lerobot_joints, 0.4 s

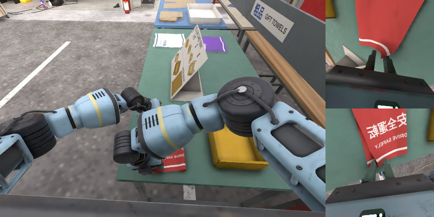R joints 101 -12 -120 87 85 -84 98, 346 34 831, 9 -38 -92, 5 -92 39, 22. L joints 79 22 -82 73 -109 47 56, 595 42 834, 30 -46 -83, -5 87 -50, 22. Torso joints 477. Base. Camera 143 4 1396, 66 3 -75, 5 -100 0
{"right_j1.pos": 101.5, "right_j2.pos": -12.3, "right_j3.pos": -119.8, "right_j4.pos": 86.9, "right_j5.pos": 85.1, "right_j6.pos": -84.2, "right_j7.pos": 97.8, "right_grip.pos": 20, "left_j1.pos": 79.1, "left_j2.pos": 22.5, "left_j3.pos": -81.7, "left_j4.pos": 72.8, "left_j5.pos": -109.2, "left_j6.pos": 46.7, "left_j7.pos": 55.9, "left_grip.pos": 20, "t1.pos": 476.8, "forward.pos": 0.0, "left.pos": 0.0, "turn_left.pos": 0.0}

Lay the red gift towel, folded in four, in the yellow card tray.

{"right_j1.pos": 98.8, "right_j2.pos": -16.1, "right_j3.pos": -114.8, "right_j4.pos": 80.3, "right_j5.pos": 84.4, "right_j6.pos": -89.4, "right_j7.pos": 94.5, "right_grip.pos": 28, "left_j1.pos": 79.7, "left_j2.pos": 28.2, "left_j3.pos": -80.7, "left_j4.pos": 77.2, "left_j5.pos": -107.0, "left_j6.pos": 48.2, "left_j7.pos": 55.0, "left_grip.pos": 28, "t1.pos": 477.3, "forward.pos": -0.1, "left.pos": -0.2, "turn_left.pos": 0.0}
